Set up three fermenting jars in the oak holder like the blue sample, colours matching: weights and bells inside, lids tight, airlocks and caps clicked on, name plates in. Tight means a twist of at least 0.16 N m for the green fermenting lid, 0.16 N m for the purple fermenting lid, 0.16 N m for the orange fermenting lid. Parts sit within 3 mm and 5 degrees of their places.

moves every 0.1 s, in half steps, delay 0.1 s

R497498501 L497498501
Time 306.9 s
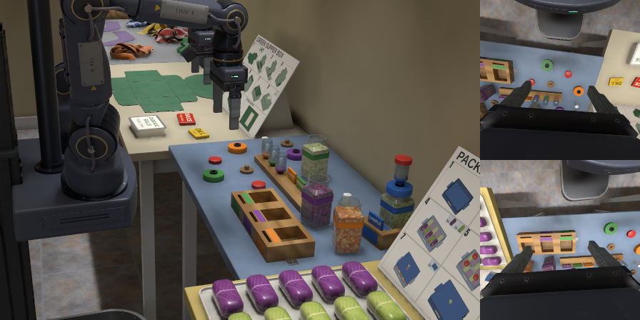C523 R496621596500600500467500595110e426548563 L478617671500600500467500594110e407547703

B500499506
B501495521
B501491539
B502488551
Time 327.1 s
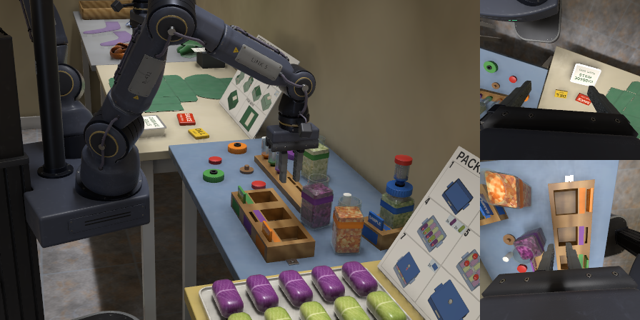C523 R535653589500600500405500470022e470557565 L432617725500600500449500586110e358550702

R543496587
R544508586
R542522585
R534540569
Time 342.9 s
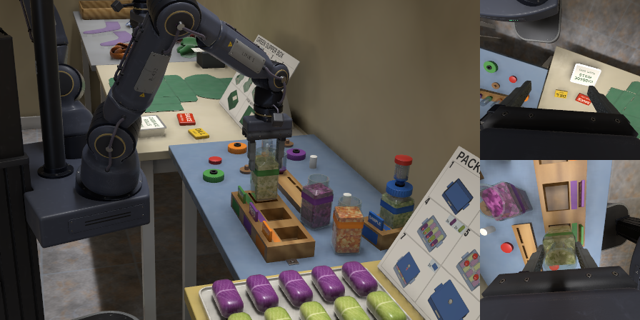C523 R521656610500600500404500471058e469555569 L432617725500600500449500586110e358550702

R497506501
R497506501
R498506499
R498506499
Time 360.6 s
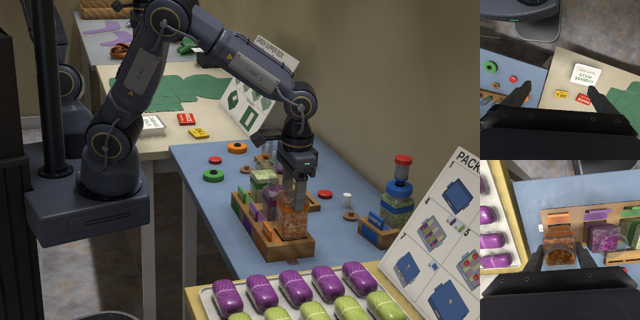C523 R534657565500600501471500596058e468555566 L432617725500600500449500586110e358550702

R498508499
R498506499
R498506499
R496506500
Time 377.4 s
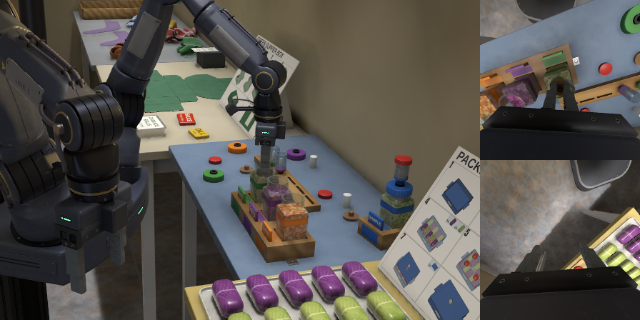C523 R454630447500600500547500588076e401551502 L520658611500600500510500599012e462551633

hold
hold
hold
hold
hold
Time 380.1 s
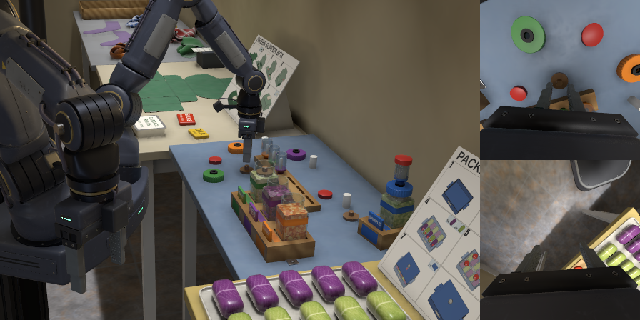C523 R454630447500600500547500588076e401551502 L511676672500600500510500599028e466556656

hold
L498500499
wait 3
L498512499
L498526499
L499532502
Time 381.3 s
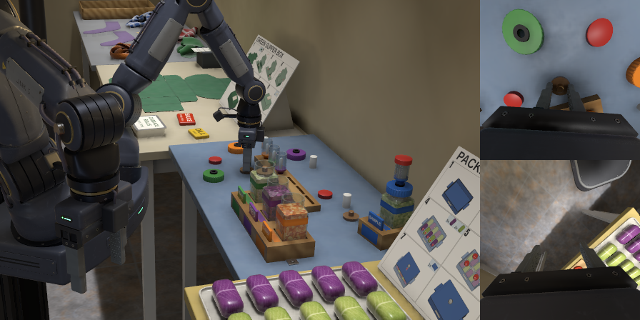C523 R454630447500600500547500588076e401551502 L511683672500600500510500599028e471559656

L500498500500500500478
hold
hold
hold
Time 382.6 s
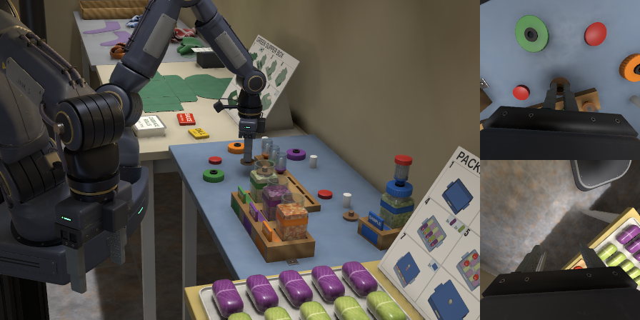C523 R454630447500600500547500588076e401551502 L512673669500600500510500599012e464554655

L514424426
L515438415
L517444405
L519452402
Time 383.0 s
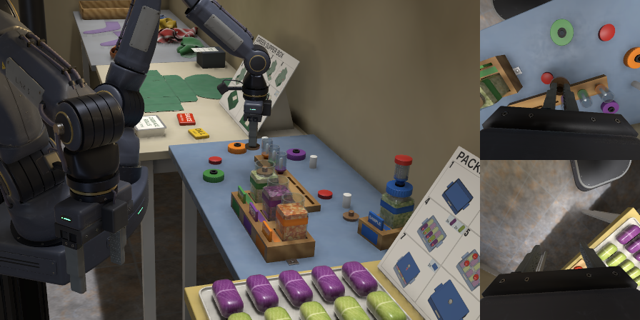C523 R454630447500600500547500588076e401551502 L514657654500600500510500599012e453549653

L518460399e501496467
L517466401e509498460
L519470397
L519476397
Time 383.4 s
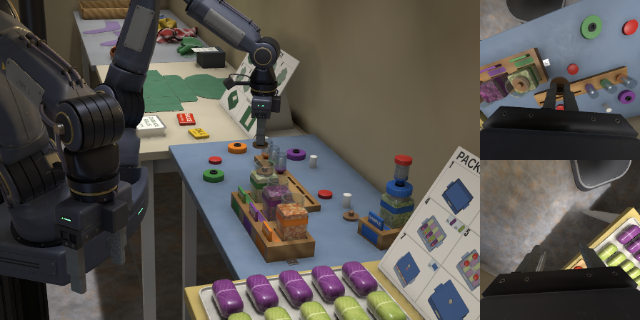C523 R454630447500600500547500588076e401551502 L519648632500600500510500599012e453548646

L521482394
L520486396
L521492394
L518500399
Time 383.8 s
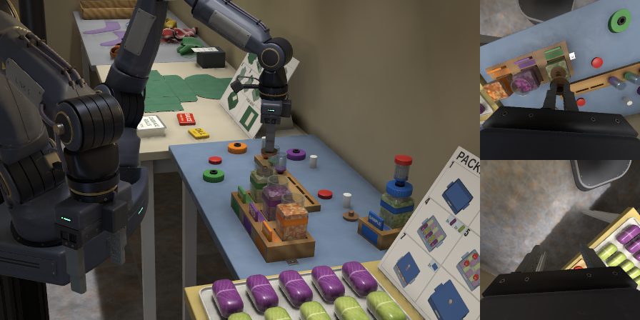C523 R454630447500600500547500588076e401551502 L523644609499600501510500599012e459550635

L516510409
L511518436
L508522463
L502514488
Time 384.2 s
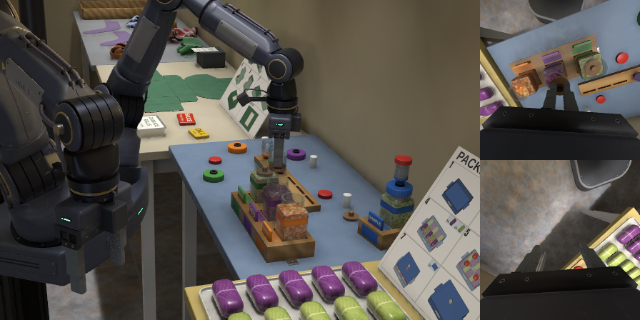C523 R454630446500600500547500588076e401551502 L527646589499600501510499599012e465553623

hold
L498500504
hold
hold
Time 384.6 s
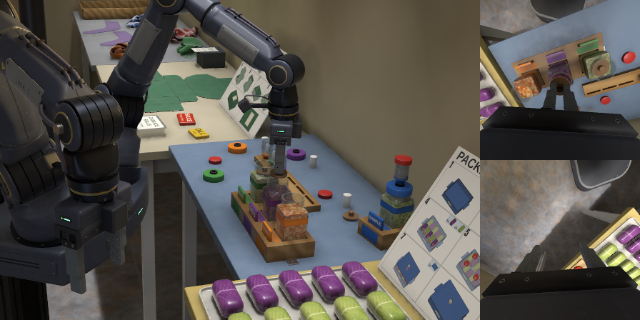C523 R453630446500600500547500588076e401551502 L527648587500600500510500599012e466554621

hold
hold
L498498504
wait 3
L498506504
L498512504
L498518504
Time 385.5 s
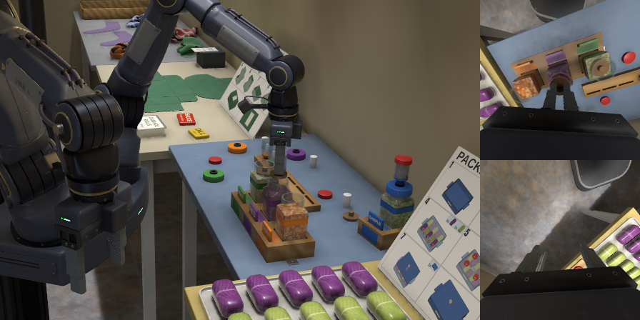C523 R454630446500600500547500588076e401551502 L527649588500600500510500599012e466554621

L499524502
L499528502
L499528502
L498524504
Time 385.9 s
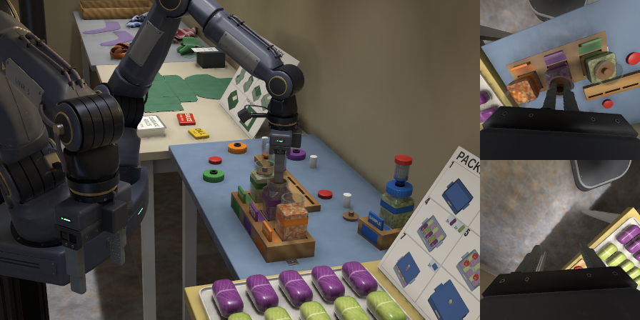C523 R454630446500600500547500588076e401551502 L527654588499600500510500599012e468555620

L498518504
L499508502
hold
hold
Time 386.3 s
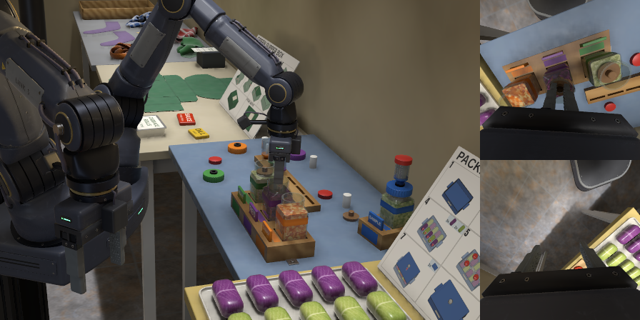C523 R454630446500600500547500588076e401551502 L527658588500600500510500599012e469557619

L499498502499500497510
L499498502499500497506
L498500504500500500500
hold
L498500504
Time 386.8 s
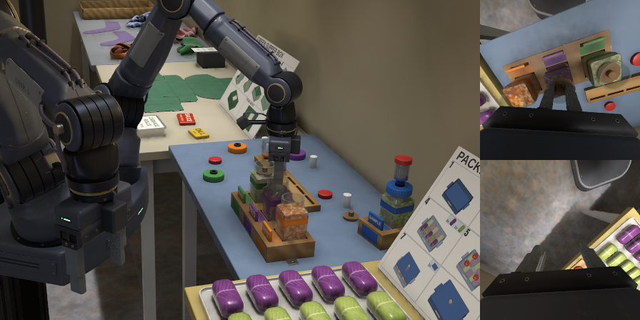C523 R454630446500600500547500588076e401551502 L527658588500600500510500599022e469556619

hold
hold
hold
hold
L499474502
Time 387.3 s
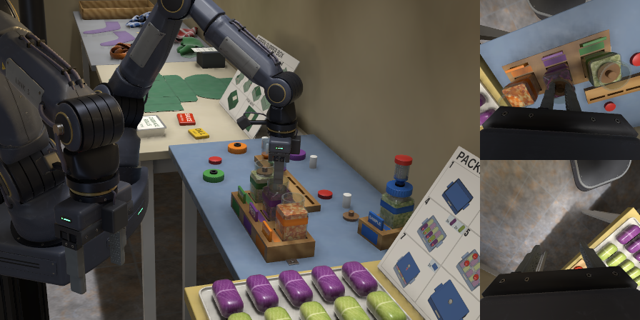C523 R454630446500600500547500588076e401551502 L527658588500600500510500599018e469556619

L505454503500500500510
L537458515
L571476528
L590504535
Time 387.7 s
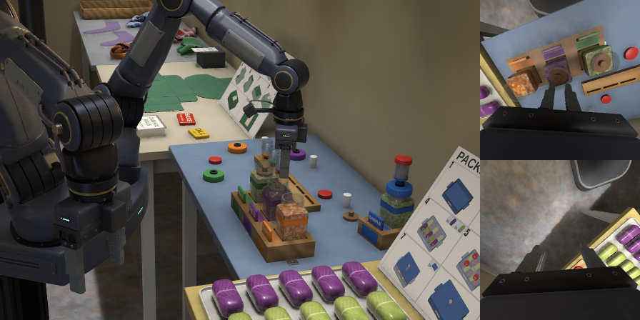C523 R453630446500600500547500588076e401551502 L533650590500600500510500599022e469556621

L596524536
L594538535
L592544536
L588552534
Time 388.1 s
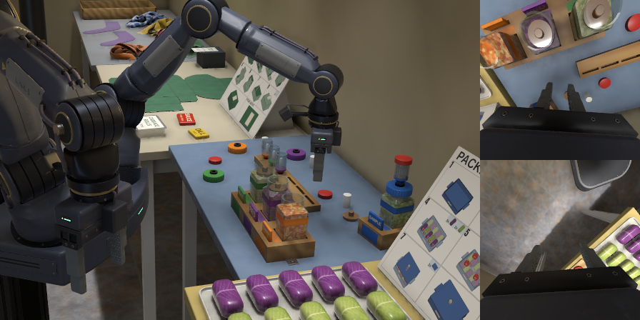C523 R454630446500600500547500588076e401551502 L554656597499600500511500599028e482566620

L583556532
L574562527
L564564524
L541552517
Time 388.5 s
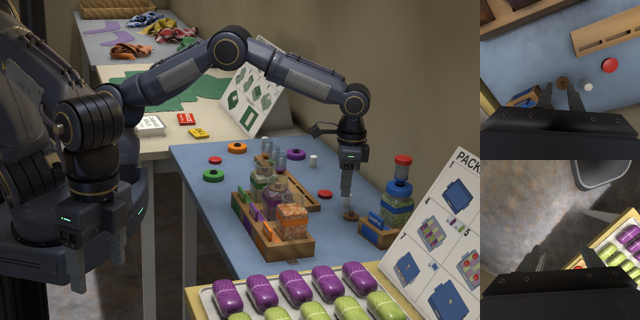C523 R454630446500600500547500588076e401551502 L571669603499600500511500599028e497584620

L520538510
L507520504
hold
hold
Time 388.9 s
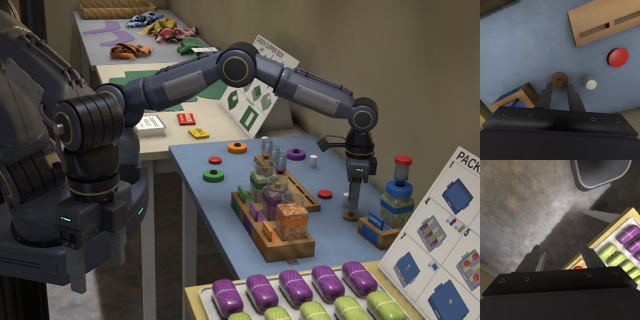C523 R454630447500600500547500588076e401551502 L576676605500600500511500599028e502594620

hold
hold
hold
L497498501
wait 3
L497512501
L496526503
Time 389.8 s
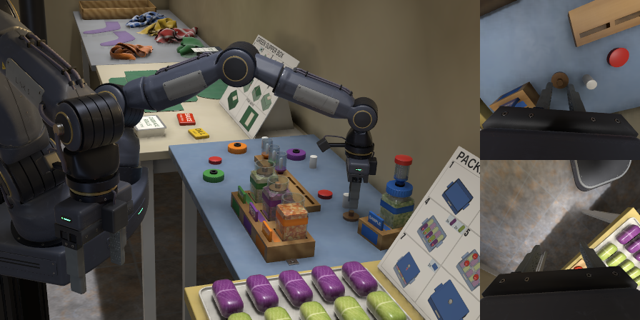C523 R454630447500600500547500588076e401551502 L575676604500600500511500599028e502594620

L496532503
L496528503
L497518501
hold
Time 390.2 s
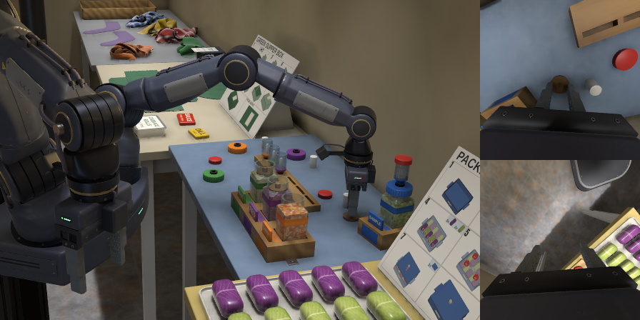C523 R454630447500600500547500588076e401551502 L575682605500600500510500599028e503596620

hold
L499498502500500500478
hold
L497498501
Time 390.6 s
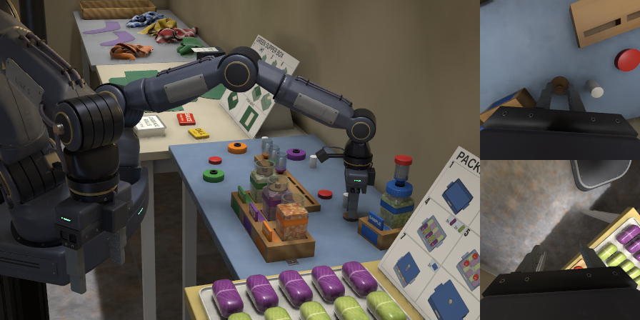C523 R454630447500600500547500588076e401551502 L575683605500600500510500599027e503597619

hold
hold
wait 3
L496478500
L489456494
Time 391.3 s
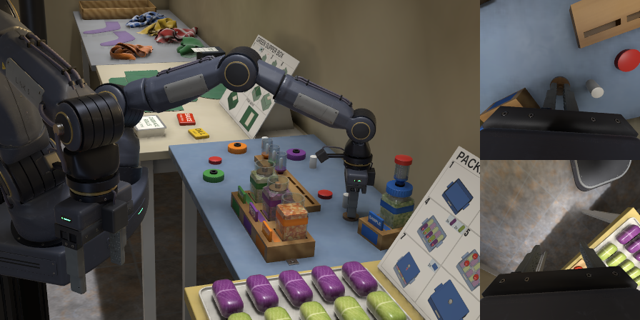C523 R454630447500600500547500588076e401551502 L575683604500600500510500599012e503596619

L473438477
L458432463
L448430453
L444434451e455440474
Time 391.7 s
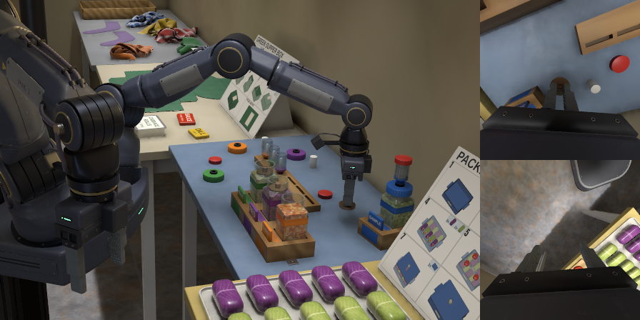C523 R454630447500600500547500588076e401551502 L570671600500600500510500599012e498587618

L442438447
L439442444
L436446440
L435448439
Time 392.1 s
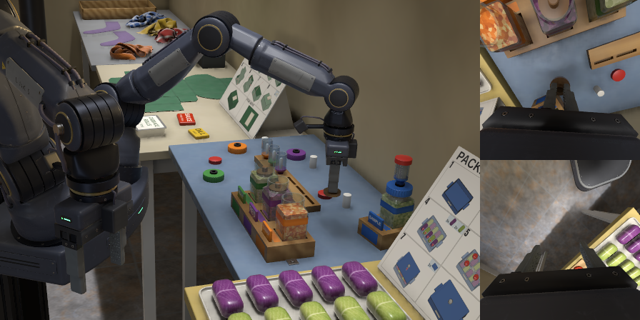C523 R454630446500600500547500588076e401551502 L558658588500600500510500599012e488574613

L435452439
L433456438
L435468442
L441480445
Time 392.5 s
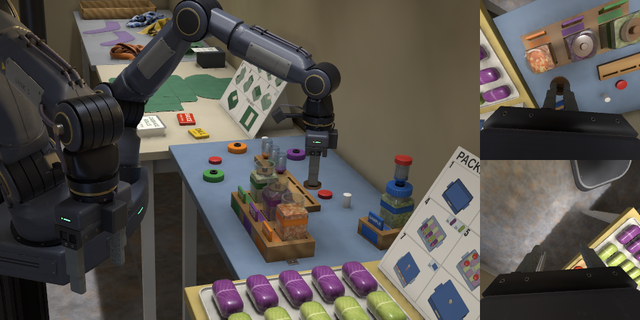C523 R454630446500600500547500588076e401551502 L544648574500600500510500599012e477565609

L457500462
L474514480
L491514495
hold
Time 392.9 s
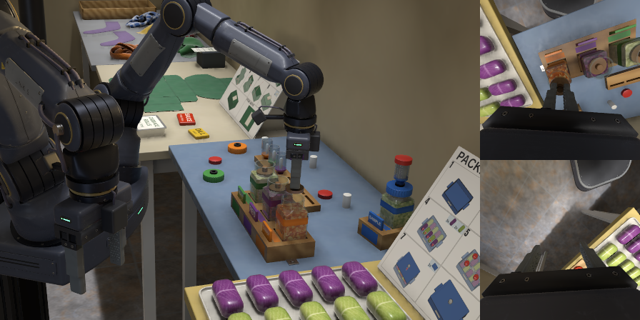C523 R454630446500600500547500588076e401551502 L534647565500600501510499599012e472563606

L499498502
hold
L499500502
L498508504
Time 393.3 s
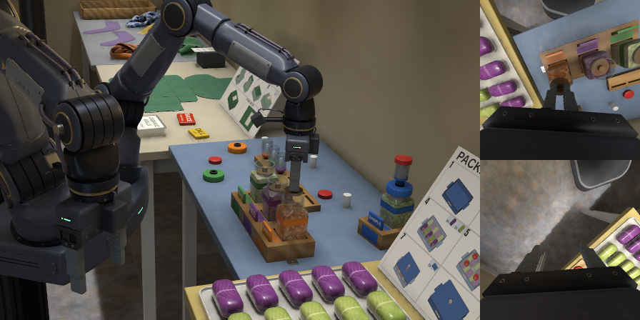C523 R454630446500600500547500588076e401551502 L534648565500600500510500599012e473563606

L498516504
L497528501
L499534502
L499534502
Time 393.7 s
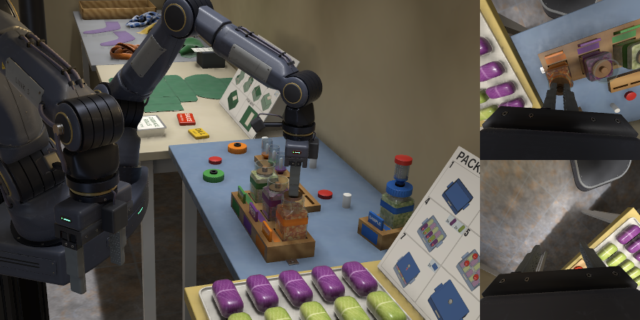C523 R454630446500600500547500588076e401551502 L534652565500600500510500599012e473564605

L498526504
L498514504
hold
hold
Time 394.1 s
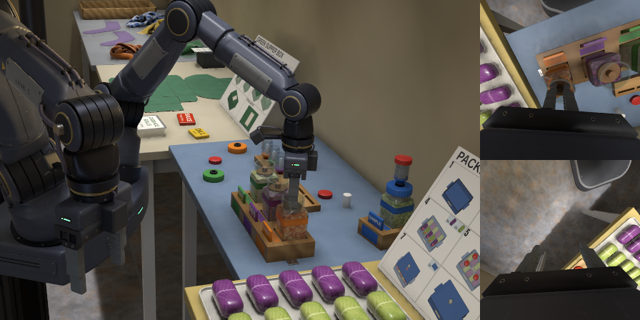C523 R454630446500600500547500588076e401551502 L534658565500600500510500599012e475565604

hold
L499498502498500499510
L499498502498500499506
hold
hold
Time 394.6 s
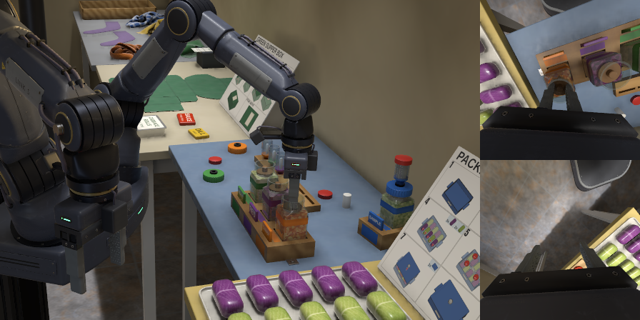C523 R454630446500600500547500588076e401551502 L534658565500600500510500599021e475565604

hold
hold
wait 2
L498476504
L499454511500498500540
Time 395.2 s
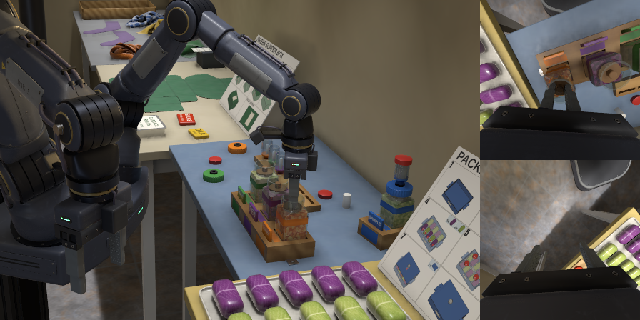C523 R454630446500600500547500588076e401551502 L534658565500600500510500599018e475565604

L503448542500492500540
L507458578500486500540
L507474600500484500540
L508490607500482500540
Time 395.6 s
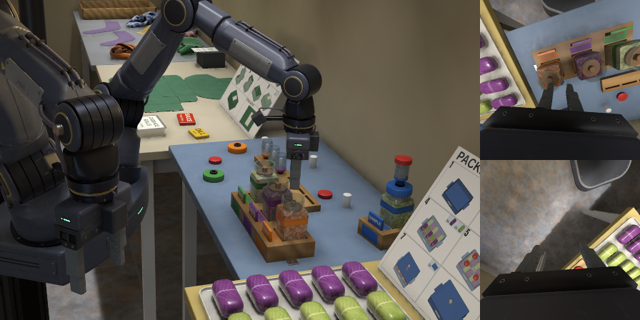C523 R454630446500600500547500588076e401551502 L535648573500600500505500600031e472560611

L510498611500482500529
L510502611500482500500
L509506613500482500500
L509510608500482500500e500496536
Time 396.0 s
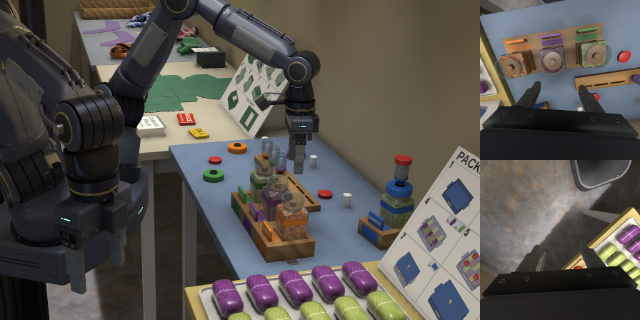C523 R454630446500600500547500588076e401551502 L537647597500600500491500600074e470556623

L510512611502482501500
L510512607502482501500
L510514611500482500500
L508514607500482500500
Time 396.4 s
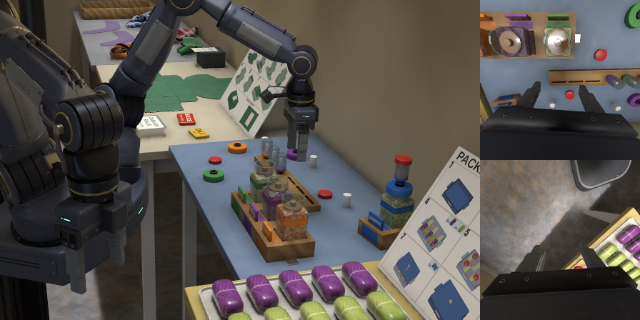C523 R454630446500600500547500588076e401551502 L540650620500600500478500597074e471556631

L508516610501482498500
L509518608501482498500
L510520607500482500500
L510522607500482500500
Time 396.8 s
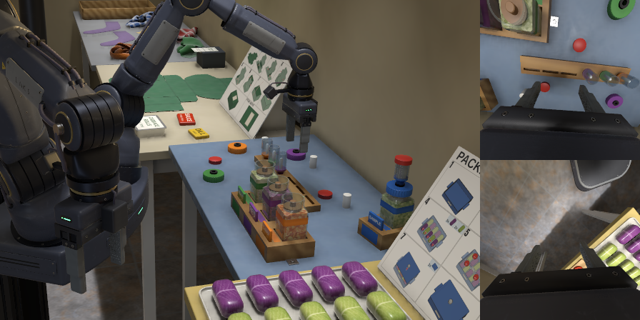C523 R454630447500600500547500588076e401551502 L542654644500600500465500594074e473557639

L510524607500482500500
L508526606500482500500
L508528603500482500500
L508528603501482498500
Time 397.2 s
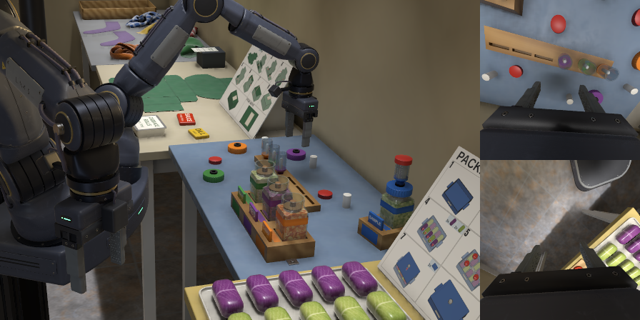C523 R454630447500600500547500588076e401551502 L545659667500600499452500588074e479563647

L509532604501482498500
L510536602501482498500
L509542597500484500500
L507546582500486500500
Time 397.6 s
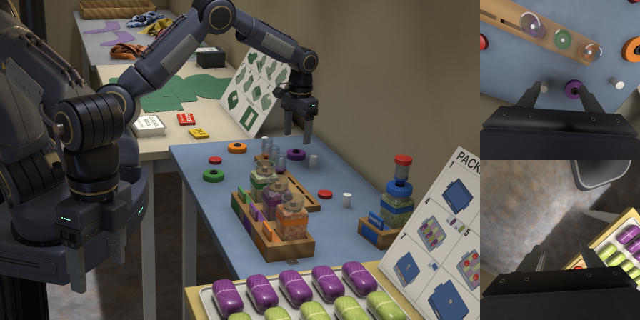C523 R454630447500600500547500588076e401551502 L547666689500600500441500581074e486572656

L504542554501488498500
L501534530503492499500
L499516511503496499500
L498504504
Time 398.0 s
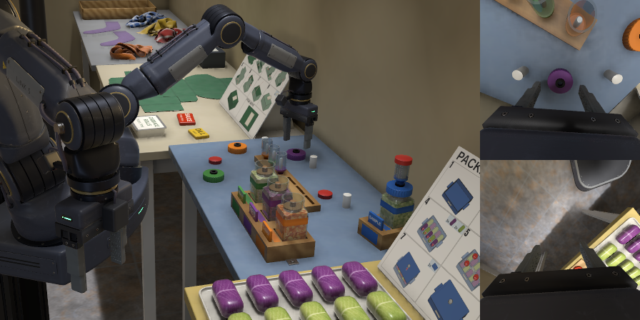C523 R454629447500600500547500588076e401551502 L549676702500600500434500575074e491581662

hold
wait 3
L498498499
L499498497
hold
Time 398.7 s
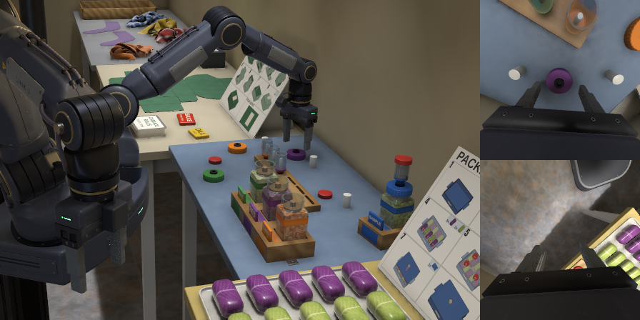C523 R454630447500600500547500588076e401551502 L549676702500600500433500575074e492581662

hold
hold
L498508499
L498518499
L497526501
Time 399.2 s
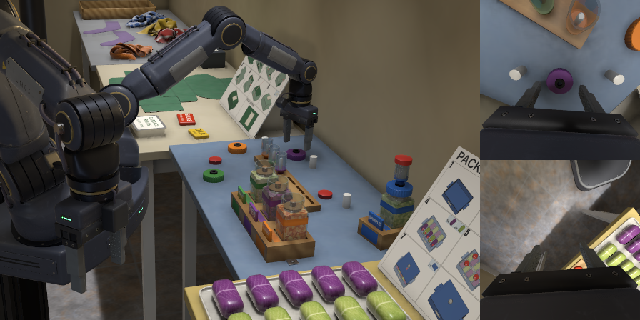C523 R454630447500600500547500588076e401551502 L549677702500600500433500575074e492581662

L497530501
L498528499
L500522500
L500510500
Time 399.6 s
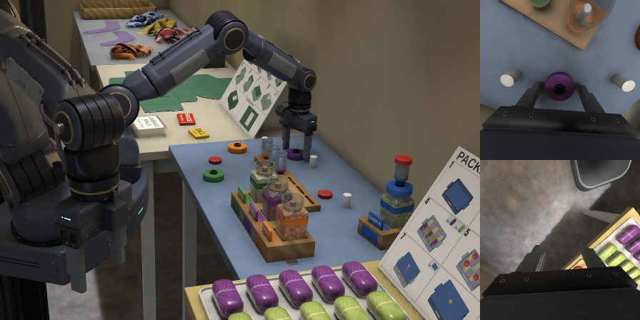C523 R454630447500600500547500588076e401551502 L549683702500600500433500575074e494584663

hold
hold
L498498499498500499473
hold
L497498501500500500500
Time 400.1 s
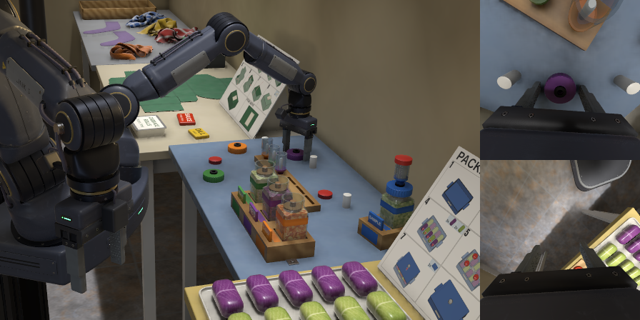C523 R454630447500600500547500588076e401551502 L549685702500600500433500575074e494585663

hold
hold
hold
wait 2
L497474496500490500500
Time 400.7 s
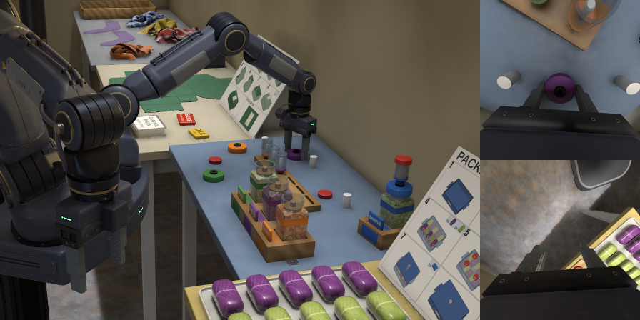C523 R454630447500600500547500588076e401551502 L549685702500600500433500575058e494585663

L496450487500476500500e492474476
L491430461500460500500
L486424436500448500500
L483430419500442500500
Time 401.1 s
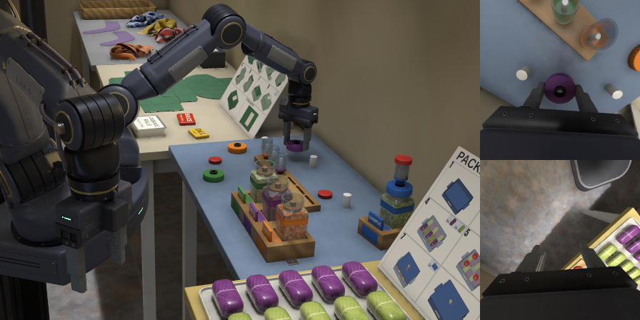C523 R454630447500600500547500588076e401551502 L548674696500600500419500558058e492579658

L482440409499438502500
L481448402499438502500
L479454401500440500500
L479460397500438500500
